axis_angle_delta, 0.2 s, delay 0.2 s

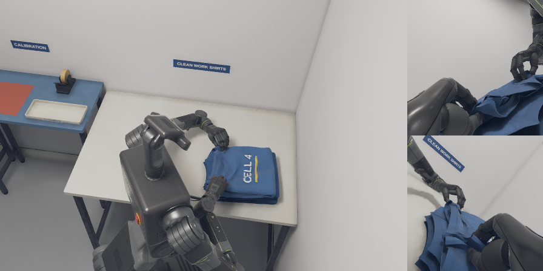R 313 107 896, 43 37 -82, 62 54 57, 2, tips 17 42 122, 22 60 126, 4 59 125, -13 55 122, -27 55 109. L 429 300 883, 5 -85 -52, -21 50 -84, 1, tips 19 -43 122, 19 -60 125, 4 -57 125, -12 -53 122, -27 -54 109. Base. Camera -226 -778 2444, 30 58 -76, 91 -42 4

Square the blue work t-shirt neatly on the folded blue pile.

right position: -0.2 -0.1 0.3; rotation: 0.48 -0.46 0.75 2.3; gripper: 0.0; thumb: 0.2 2.2 -1.0; index: -0.2 -1.8 -0.7; middle: 0.1 -0.9 -0.4; ring: 0.1 -0.2 0.0; little: 0.0 0.0 0.0
left position: 0.0 0.0 0.0; rotation: 0.55 -0.81 -0.20 0.1; gripper: 0.0; thumb: 0.0 -2.3 -1.2; index: 0.1 1.7 -0.7; middle: 0.0 0.6 -0.3; ring: 0.0 0.0 0.0; little: 0.0 0.0 0.0
base: 0.0 0.0 0.0
